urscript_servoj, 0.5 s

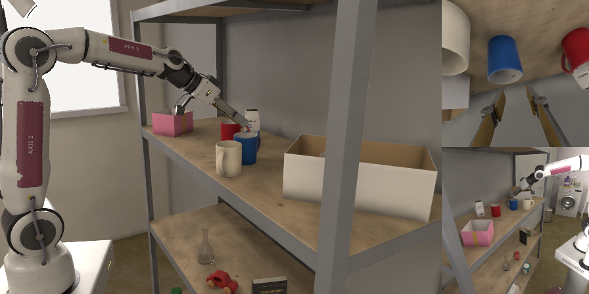R joints -33 2 101 -27 31 35, 551 269 1236, 75 21 -63, -27 96 -1, 40. Camera 398 -757 1460, 9 95 -29, 100 -10 -1
servoj([-0.5783, 0.0303, 1.7651, -0.4766, 0.5326, 0.6086])
rq_move(183)

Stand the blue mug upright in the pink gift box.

servoj([-0.6244, 0.0285, 1.7766, -0.5249, 0.5509, 0.6848])
